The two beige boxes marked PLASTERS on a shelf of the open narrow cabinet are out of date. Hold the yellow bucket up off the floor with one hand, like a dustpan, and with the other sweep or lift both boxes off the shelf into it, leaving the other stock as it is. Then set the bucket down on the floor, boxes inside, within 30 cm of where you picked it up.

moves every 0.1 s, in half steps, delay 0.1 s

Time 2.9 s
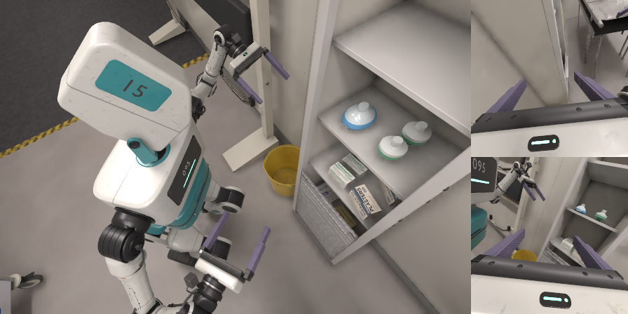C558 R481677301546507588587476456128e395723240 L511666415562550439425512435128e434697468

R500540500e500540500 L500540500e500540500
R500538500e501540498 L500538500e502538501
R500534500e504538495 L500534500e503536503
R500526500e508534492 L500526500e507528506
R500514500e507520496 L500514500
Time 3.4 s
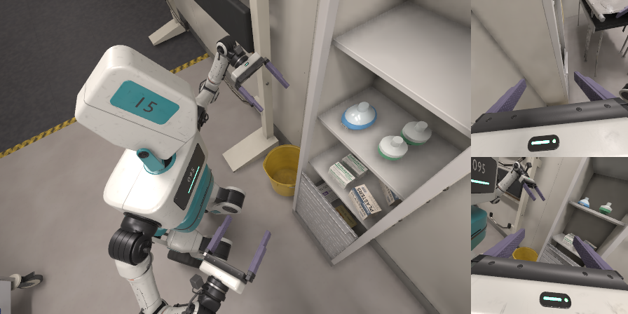C558 R481686301546507588587476456128e396734239 L511675415562550439425512435128e435707468

hold
hold
hold
hold
L500504500
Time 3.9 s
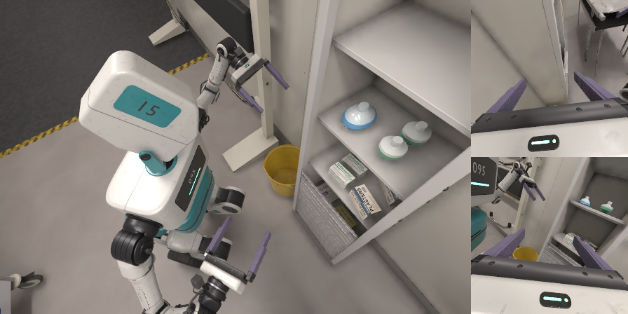C558 R481686301546507588587476456128e396734239 L511675415562550439425512435128e435707468

L503514505499496502500
L506528510498490506493
L510552517499484512500
L514574523498476516488
L515588527497472518500
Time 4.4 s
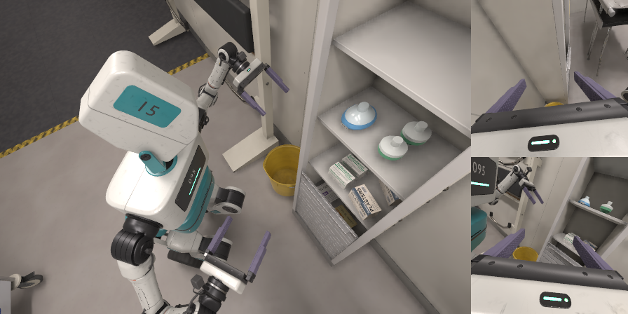C558 R481686301546507588587476456128e396734239 L513686418564554446433505426116e430712465

L512592530497470518494
L510596532495468517500
L508600531495468519494e442526469
L506600531495470517500
L502600530497470518495
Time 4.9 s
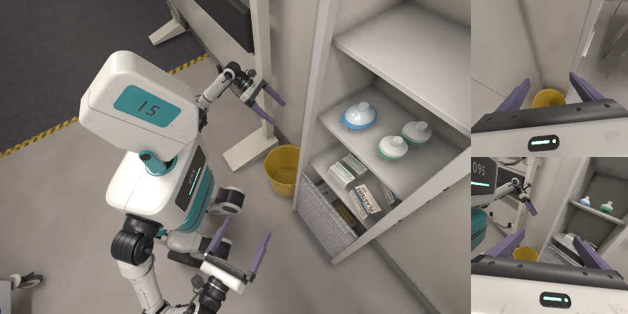C558 R481686301546507588587476456128e396734239 L515713426568563463457492410104e415721456

L500602531495468517500
L498604531496468515494
L496604530496468515500
L494604529496470515495
L492604529496470513500
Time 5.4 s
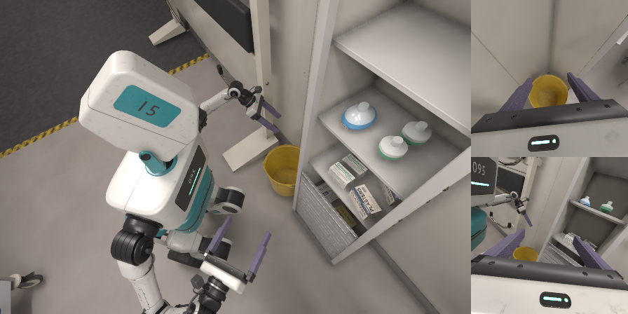C558 R481686301546507588587476456128e396734239 L515741435566572479488483402088e404727445

L488604528497470512495
L486602527495470511500
L486602527495470511495
L484602527495472511500
L482602526495472509496
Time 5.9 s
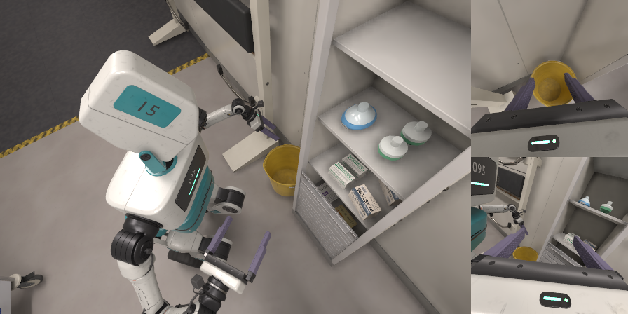C558 R481686301546507588587476456128e396734239 L511770442562578494517479404078e398733431

L480602526495472509500
L478602525495472509495
L477600525496474507500
L475598522498474508497
L478586521498476506500
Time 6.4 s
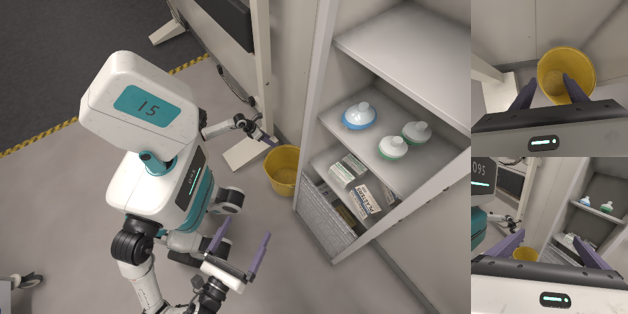C558 R481686301546507588587476456128e396734239 L505798449556583506543477412066e398738418

L481572517499480504500
L487550511499486504500
L490530506499492502500
L497514503
hold
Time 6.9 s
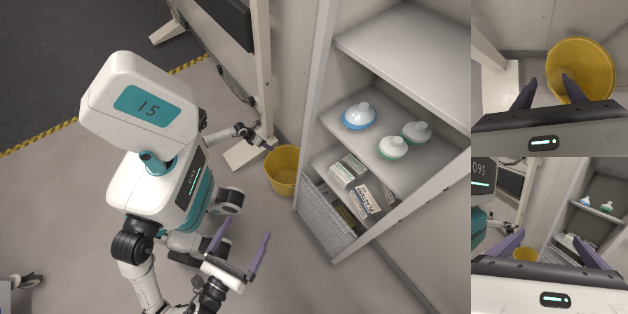C558 R481686301546507588587476456128e396734239 L502810452553584511553478418066e399740413

L500500500
hold
L500502500499500502497
L505512504
L515528506500500500500
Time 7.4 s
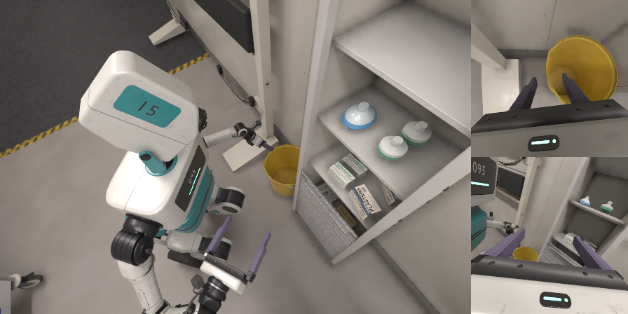C558 R481686301546507588587476456128e396734239 L502812452552585511553478418066e400741413

L524548509
L530564512500500500489
L532568511
L531566509500500500491
L526556505
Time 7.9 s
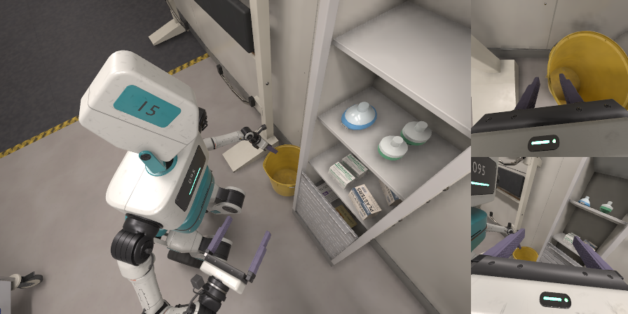C558 R481686301546507588587476456128e396734239 L511830455552585510553477418043e412744416

L519542505500498500497
L513526504
L508516502
hold
hold
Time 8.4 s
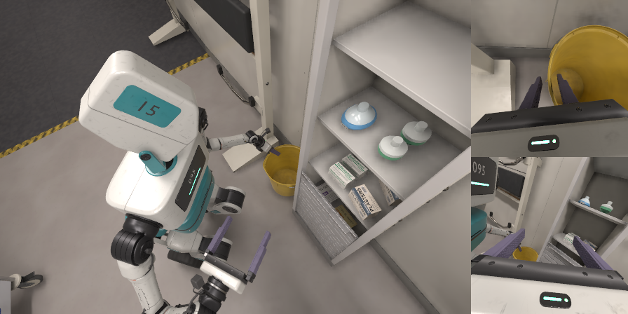C558 R481686301546507588587476456128e396734239 L514835456552585511553477418040e418745417

L500500500
hold
L500500500500500500460
hold
hold
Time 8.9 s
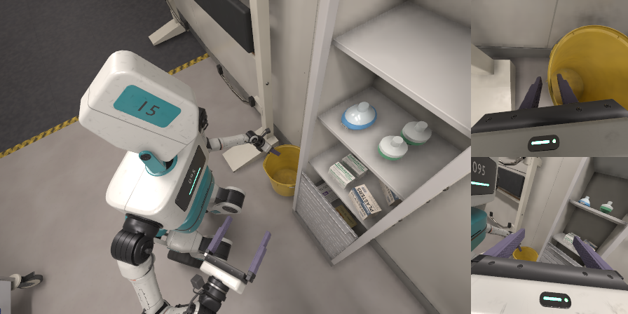C558 R481686301546507588587476456128e396734239 L514835456552585511553477418040e418745417

hold
hold
hold
hold
hold
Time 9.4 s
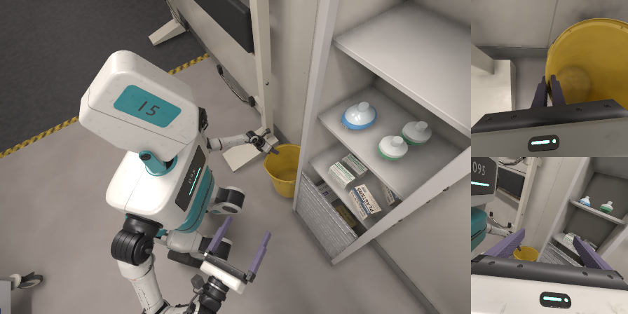C558 R481686301546507588587476456128e396734239 L514835456552585511553478418010e418745417

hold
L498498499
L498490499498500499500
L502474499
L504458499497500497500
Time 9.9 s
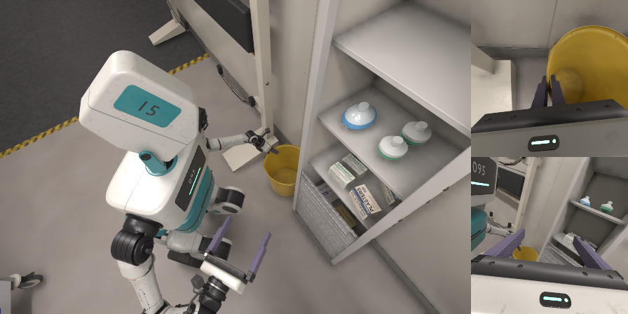C558 R481686301546507588587476456128e396734239 L513833456552585511553478418010e417745417

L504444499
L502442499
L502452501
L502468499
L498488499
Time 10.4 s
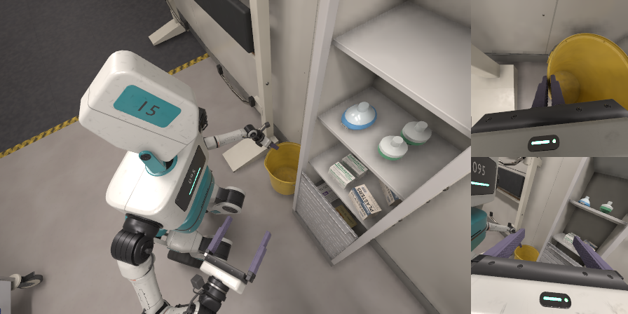C558 R481686301546507588587476456128e396734239 L514820456553584511553477419000e412744417

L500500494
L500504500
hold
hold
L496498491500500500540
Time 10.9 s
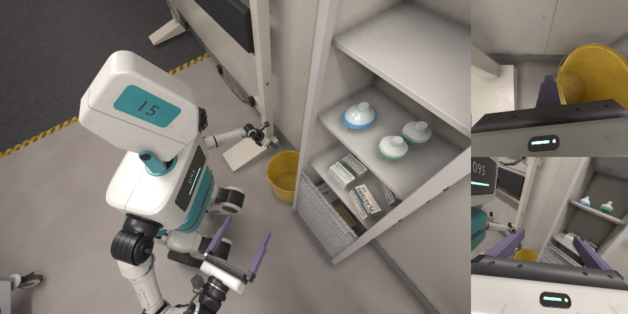C558 R481686301546507588587476456128e396734239 L514820455553584510553476419000e412744417

L491494481499500502540
L484490467499498504540
L481492455499498504540
L490510456499500504540
L502532463499500504540
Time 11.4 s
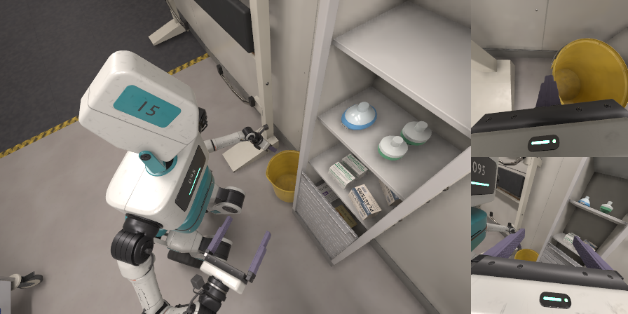C558 R481686301546507588587476456128e396734239 L510819446551586510554477419000e409744411

L514550479499498502540
L524558496500498500524
L524554505
L519542505500502500497
L513528504
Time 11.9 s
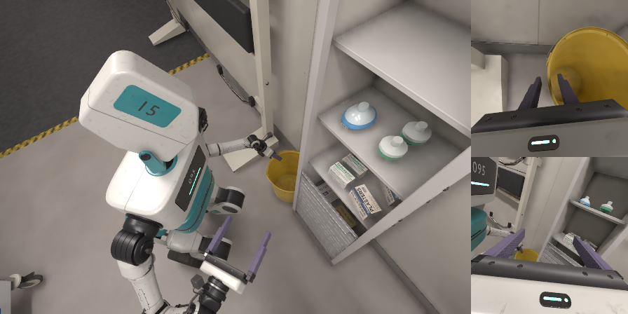C558 R481686301546507588587476456128e396734239 L516834445550586510554477419043e418746410

L508516502
L504508501
hold
hold
hold
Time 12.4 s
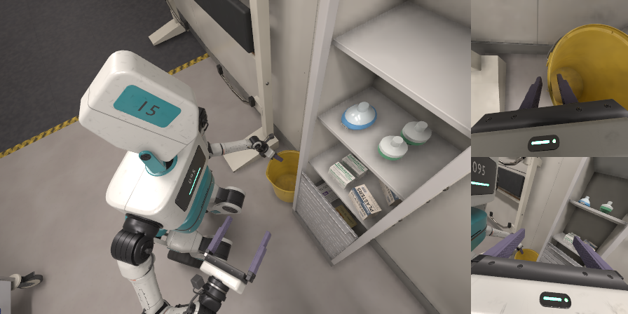C558 R481686301546507588587476456128e396734239 L517836445550586510554477419040e420747411

hold
hold
L500500500500500500460
hold
hold
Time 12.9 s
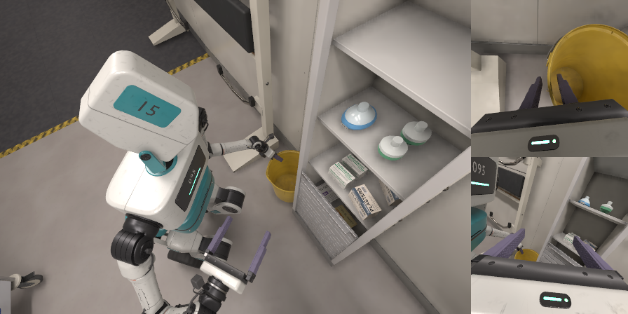C558 R481686301546507588587476456128e396734239 L517836445550586510554477419039e420747411

hold
L504498493500500500500
hold
L506488500
L498486499497500497500
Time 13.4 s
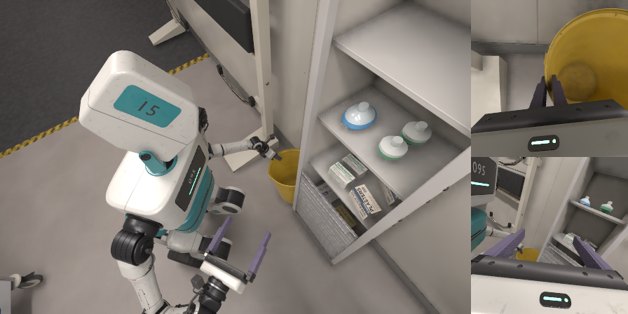C558 R481686301546507588587476456128e396734239 L517835445549587511555479419013e420747410

L498472501495500496500
L493458504
L495448511497500495500
L491456510
L494472507
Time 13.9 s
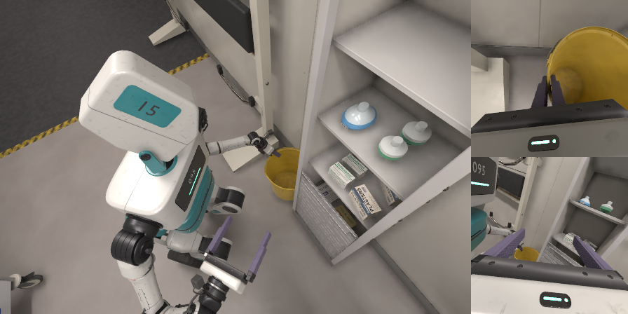C558 R481686301546507588587476456128e396734239 L515826446550586509555477419009e415746412

L499486502
hold
hold
hold
L500492500496502499500
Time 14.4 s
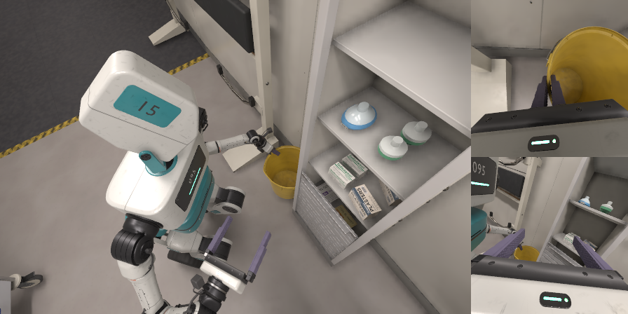C558 R481686301546507588587476456128e396734239 L514824447550586510555478419009e414746412

L499482502498504501500
L501468504499506502500
L500454506499510502500
L501434511497516503500
L501418511496520507500
